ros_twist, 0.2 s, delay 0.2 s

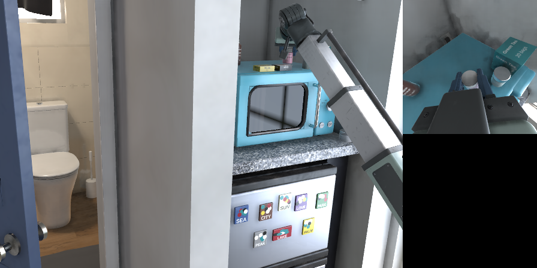R 811 -25 1474, 67 -51 -54, -61 -79 0, 34. Camera -403 955 1592, 85 -45 -27, -46 -89 2

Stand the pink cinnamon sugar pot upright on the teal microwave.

twist: {linear: {x: 0.096, y: -0.022, z: -0.006}, angular: {x: 0.00, y: 0.01, z: 0.65}}
gripper: {position: 0.000}
